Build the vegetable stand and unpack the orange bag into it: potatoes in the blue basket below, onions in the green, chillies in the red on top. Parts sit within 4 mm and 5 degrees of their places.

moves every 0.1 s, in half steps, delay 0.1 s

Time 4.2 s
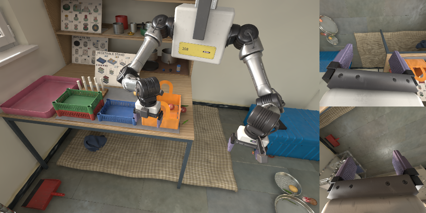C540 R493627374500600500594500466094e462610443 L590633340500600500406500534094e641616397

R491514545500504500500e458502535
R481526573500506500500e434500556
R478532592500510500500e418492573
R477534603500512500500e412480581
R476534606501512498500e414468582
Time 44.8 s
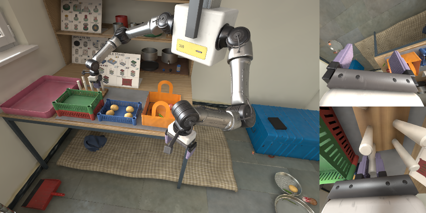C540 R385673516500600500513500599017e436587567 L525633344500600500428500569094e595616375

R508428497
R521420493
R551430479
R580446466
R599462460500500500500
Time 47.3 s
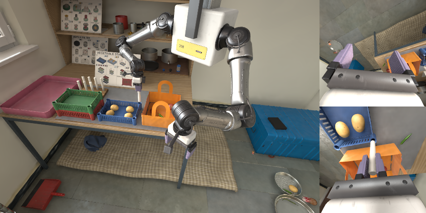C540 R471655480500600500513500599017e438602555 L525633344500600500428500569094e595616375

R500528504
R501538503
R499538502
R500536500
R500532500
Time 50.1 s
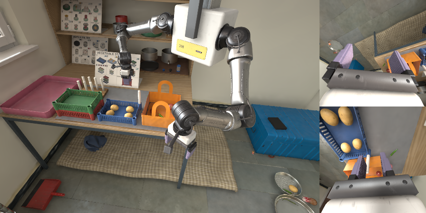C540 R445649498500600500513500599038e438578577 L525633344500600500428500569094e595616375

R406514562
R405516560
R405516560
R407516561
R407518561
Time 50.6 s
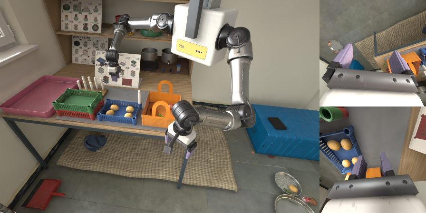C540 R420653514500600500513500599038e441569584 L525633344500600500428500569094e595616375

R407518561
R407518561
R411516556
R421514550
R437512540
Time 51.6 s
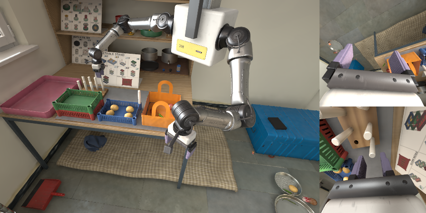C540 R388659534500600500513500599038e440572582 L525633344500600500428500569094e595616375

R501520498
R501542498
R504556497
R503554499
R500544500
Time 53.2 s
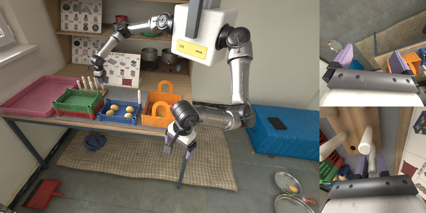C540 R388673534500600500513500599018e439580578 L525633344500600500428500569094e595616375

hold
hold
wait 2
R500478500
R501456498
R503432495
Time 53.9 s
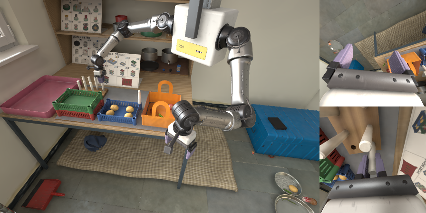C540 R388669534500600500513500599017e440577579 L525633344500600500428500569094e595616375

R510426485
R531434462
R552454437
R565470421
R569480416e490506484
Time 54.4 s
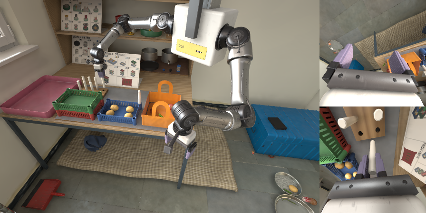C540 R398654522500600500513500599017e440571582 L525633344500600500428500569094e595616375

R569484416
R567484415
R569486416
R569486416
R569486416
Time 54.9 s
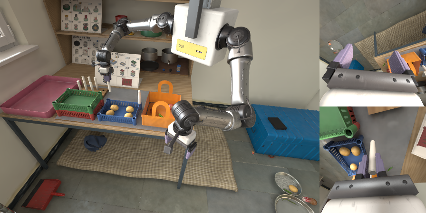C540 R418650498500600500513500599017e437577575 L525633344500600500428500569094e595616375

R567486415
R568486418
R568486418
R569486416
R567488415
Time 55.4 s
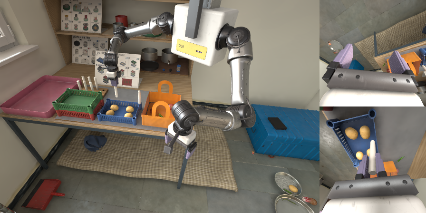C540 R434646479500600500513500599017e433589560 L525633344500600500428500569094e595616375

R567490415
R569492416
R569494416e498534407
R569498416e504534403
R569500416
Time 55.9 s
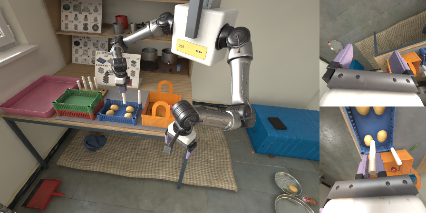C540 R453645454500600500513500599017e433599536 L525633344500600500428500569094e595616375

R568506418
R558518429
R547532443
R528540467
R511540488
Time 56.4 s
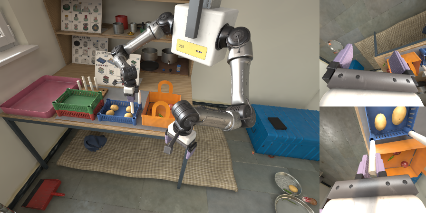C540 R465650440500600500513500599017e438608517 L525633344500600500428500569094e595616375

R501526498
R499510502
hold
hold
R501514503
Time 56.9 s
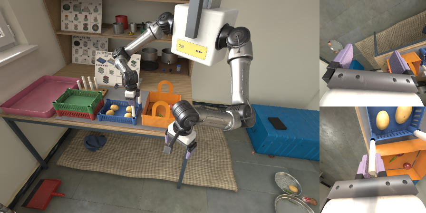C540 R465654440500600500513500599017e439609517 L525633344500600500428500569094e595616375

R501530503
R502540501
R500540500
R500538500
R500532500
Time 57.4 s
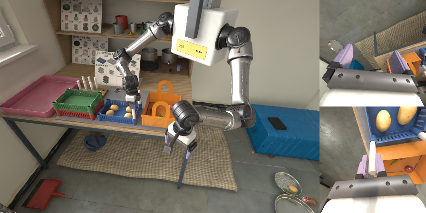C540 R465663440500600500513500599017e441612518 L525633344500600500428500569094e595616375

R500520500
hold
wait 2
R500500500500500500517
hold
hold
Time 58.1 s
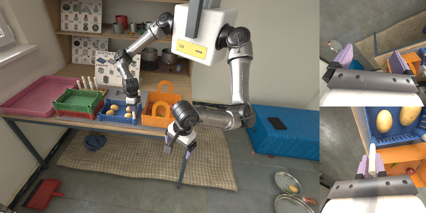C540 R465666440500600500513500599017e442613518 L525633344500600500428500569094e595616375

hold
hold
hold
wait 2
R500478500500500500504
R497452501
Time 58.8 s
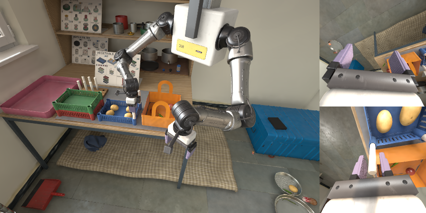C540 R465665440500600500513500599034e441613518 L525633344500600500428500569094e595616375

R494430504
R486424511
R460438531
R435462554
R418484570
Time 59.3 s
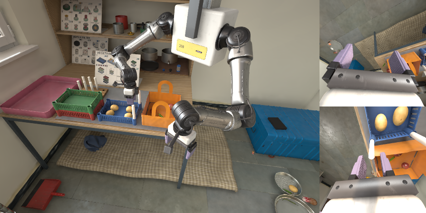C540 R460649444500600499513501599038e435604525 L525633344500600500428500569094e595616375

R414496573
R414504573
R415506571
R412508572
R415508571
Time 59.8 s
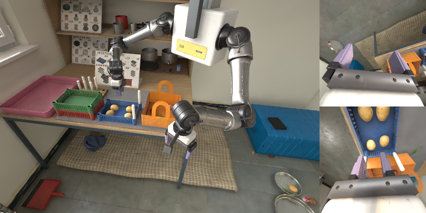C540 R435649465500600500513500599038e432595547 L525633344500600500428500569094e595616375

R415510571
R415512571
R415514571
R415514571
R415514571
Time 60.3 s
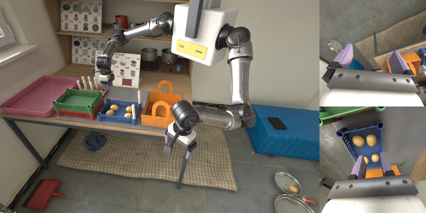C540 R413652484501600500513500599038e433587561 L525633344500600500428500569094e595616375

R413514570
R415514571
R415514571
R415514571
R416514570
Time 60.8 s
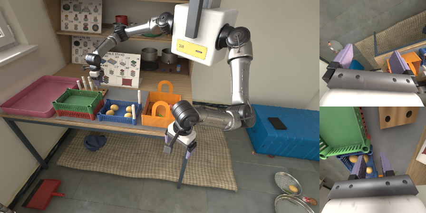C540 R393655501501600499513500599038e434584566 L525633344500600500428500569094e595616375

R422512566
R429512561
R442510549
R458508535
R478504516
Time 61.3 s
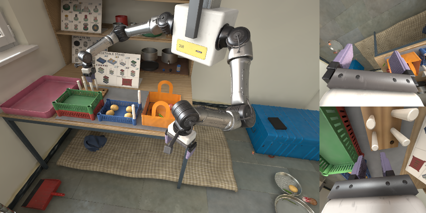C540 R374658516501600499513501599038e434585565 L525633344500600500428500569094e595616375

hold
R500500500
R500500500
R500504500
R498522499502502501500e496504489
R498542499
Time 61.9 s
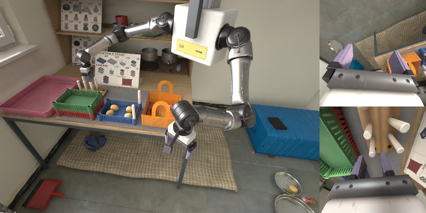C540 R373659518500600500513500599038e434585563 L525633344500600500428500569094e595616375

R499552497
R503556499
R502546501
R500532500
R499514502
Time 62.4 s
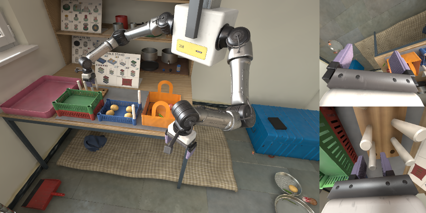C540 R373672517500600500514500599038e434591558 L525633344500600500428500569094e595616375

R500504500
hold
hold
R500500500500500500471
hold
hold
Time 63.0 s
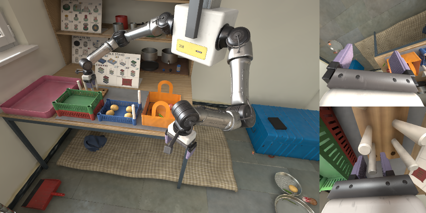C540 R373673518500600500514500599036e434592558 L525633344500600500428500569094e595616375

hold
hold
hold
hold
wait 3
R500476500
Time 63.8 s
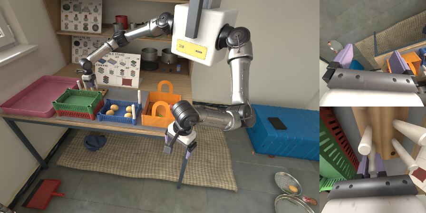C540 R373673518500600500514500599017e434592558 L525633344500600500428500569094e595616375

R501450498
R510424494
R525414486
R551418470
R574434455
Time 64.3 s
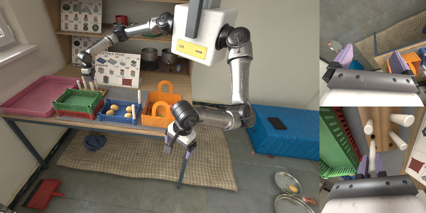C540 R378655514499600500514500599017e434582567 L525633344500600500428500569094e595616375

R589450444
R593462439
R593474435
R589488430
R578508430e490516470
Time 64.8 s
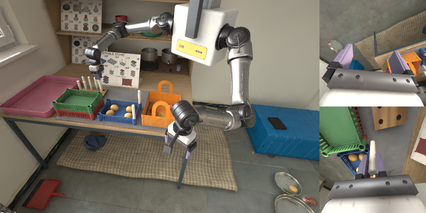C540 R403646497499600500514500599017e435579570 L525633344500600500428500569094e595616375

R562526435e491526464
R537538458
R516542481
R504528497
hold
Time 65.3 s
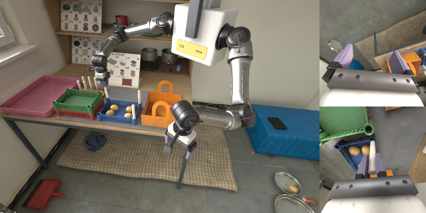C540 R410654489500600500514500599017e434585564 L525633344500600500428500569094e595616375

hold
hold
R498514499
R498530499
R501540498
R501538498
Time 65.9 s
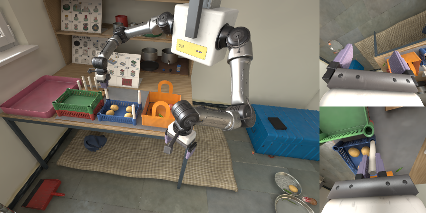C540 R410658489500600500514500599017e434588563 L525633344500600500428500569094e595616375

R500538500
R500532500
R500520500
hold
hold
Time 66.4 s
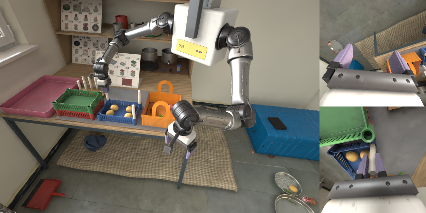C540 R410666489500600500514500599017e435590561 L525633344500600500428500569094e595616375

R500502500500500500517
hold
hold
hold
hold
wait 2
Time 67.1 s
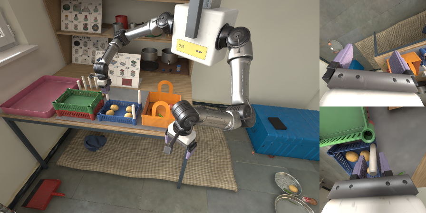C540 R410666489500600500514500599034e435591561 L525633344500600500428500569094e595616375

hold
R500478500500500500504
R499454502
R496430504
R490420511
R474436534
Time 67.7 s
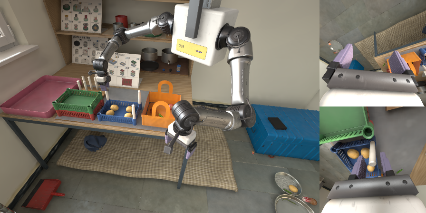C540 R409655490500600500514500599038e434585565 L525633344500600500428500569094e595616375

R454464560
R442492580500500500500
R436508587
R434518586
R435522584
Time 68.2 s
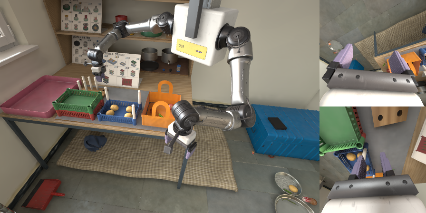C540 R396650507500600500514500599038e436577574 L525633344500600500428500569094e595616375

R437524585
R437526585
R441526578
R447524570500498500500
R459518555
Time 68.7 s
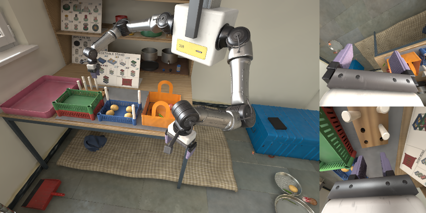C540 R379657530500600500513500599038e437577576 L525633344500600500428500569094e595616375

R470514541
R484508523
hold
hold
hold
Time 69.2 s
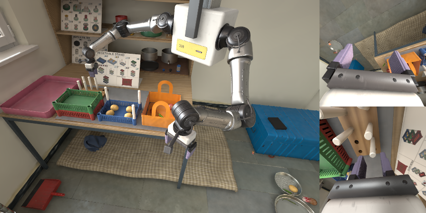C540 R375659536500600500513500599038e437578575 L525633344500600500428500569094e595616375

hold
R500522500
R501544498
R504558497
R503554499e496524480
R499544502
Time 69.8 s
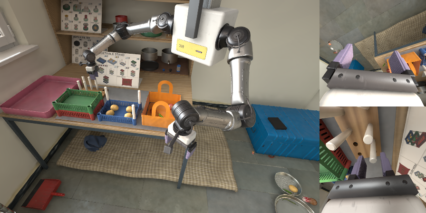C540 R375668536500600500513500599038e437583572 L525633344500600500428500569094e595616375

R497530501
R500516500
hold
hold
hold
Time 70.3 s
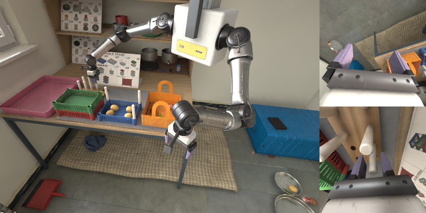C540 R375673536500600500513500599038e437586570 L525633344500600500428500569094e595616375

R500500500499500502471
hold
hold
hold
hold
hold
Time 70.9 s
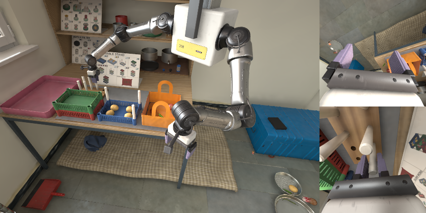C540 R375673536499600500513500599018e437586570 L525633344500600500428500569094e595616375

hold
hold
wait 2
R500478500
R501452498
R502424492
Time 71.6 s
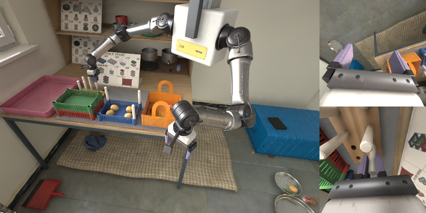C540 R375669536499600500513500599017e437583572 L525633344500600500428500569094e595616375

R505412480
R514412458
R523422433501500498500
R528432418
R529436412
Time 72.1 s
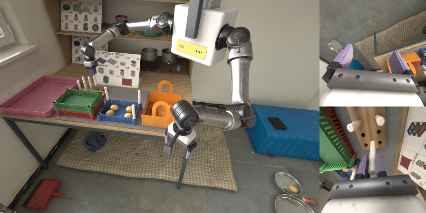C540 R379647523499600500513500599017e437575575 L525633344500600500428500569094e595616375

R530440410
R530442410
R532448406
R533458403
R533472398e480516443
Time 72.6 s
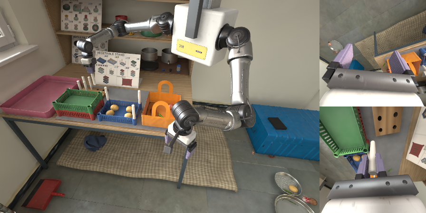C540 R387633499500600500513500599017e432577566 L525633344500600500428500569094e595616375

R534486396
R534502396
R534518396
R535532399
R534538401
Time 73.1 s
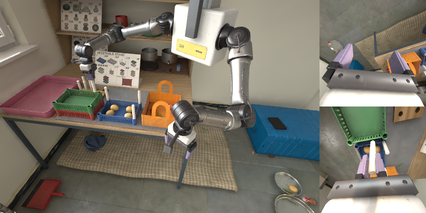C540 R397636469500600500513500599017e428585547 L525633344500600500428500569094e595616375

R533544403
R530546405
R527554420
R520558438
R513556466
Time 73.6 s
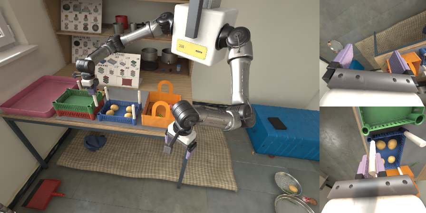C540 R404648450500600500513500599017e430594526 L525633344500600500428500569094e595616375

R505546487
R500526500
hold
hold
R500500500
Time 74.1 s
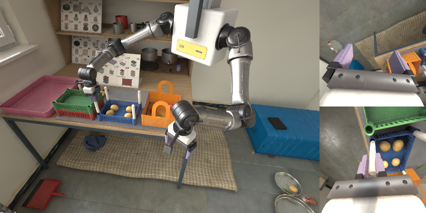C540 R404654448500600500513500599017e431597524 L525633344500600500428500569094e595616375

R500504500
R500516500
R500530500
R500538500
R500538500
R500536500
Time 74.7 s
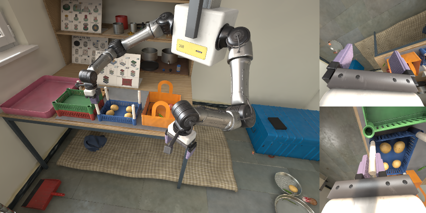C540 R404661448500600500513500599017e433600523 L525633344500600500428500569094e595616375

R500532500
R500520500
hold
hold
R500502500500500500517
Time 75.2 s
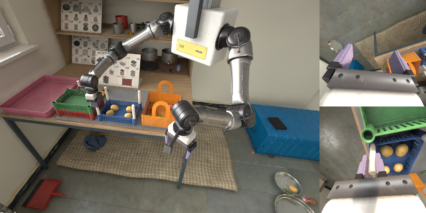C540 R404666448500600500513500599017e434602522 L525633344500600500428500569094e595616375

hold
hold
hold
hold
hold
hold
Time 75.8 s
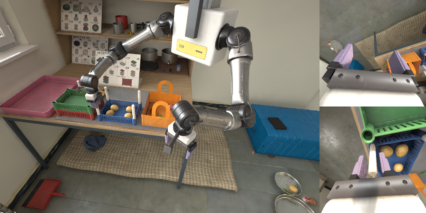C540 R404666448500600500513500599034e434602522 L525633344500600500428500569094e595616375

hold
hold
R500476500499500502503
R497452501
R494428504e481466515
R490422511501500498495
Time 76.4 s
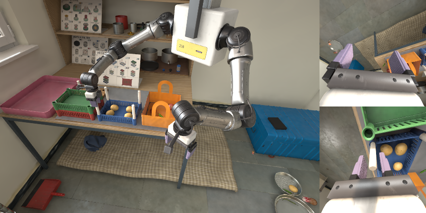C540 R404657448499600500513500599037e432598524 L525633344500600500428500569094e595616375

R470438537
R450464564
R436490582500502500505
R433504585
R431512584
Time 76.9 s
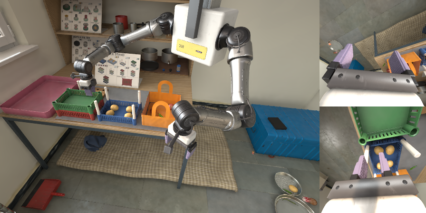C540 R393649462500600500514500599032e429592536 L525633344500600500428500569094e595616375

R430514586
R431516588
R432516587
R435516579
R442516571
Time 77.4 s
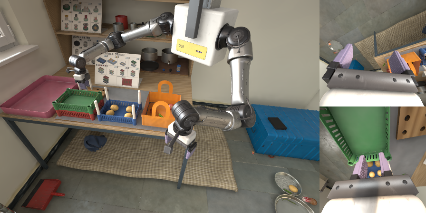C540 R373653486500600500514500599032e429590543 L525633344500600500428500569094e595616375

R453512557
R468508542
R482504522
hold
hold
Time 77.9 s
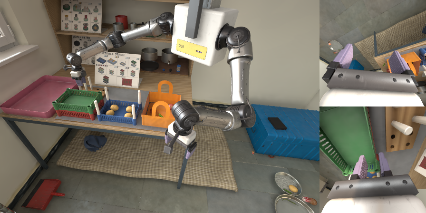C540 R366655496500600500514500599032e429590544 L525633344500600500428500569094e595616375

hold
hold
hold
R500524500
R500550500
R503574499
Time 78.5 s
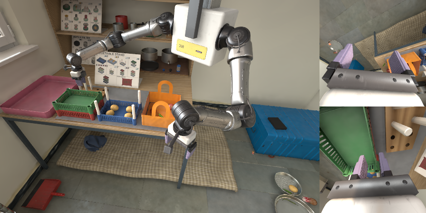C540 R366658496500600500514500599032e430592542 L525633344500600500428500569094e595616375

R501580498
R500578500500498500500
R500564500
R500548500500500500500
R500534500
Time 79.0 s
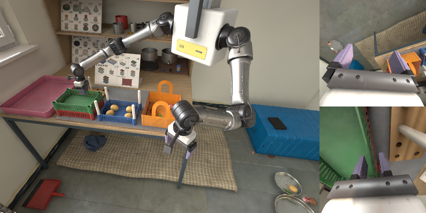C540 R366678495500600500513500599032e433600531 L525633344500600500428500569094e595616375

R500518500
hold
hold
hold
R500500500500500500468
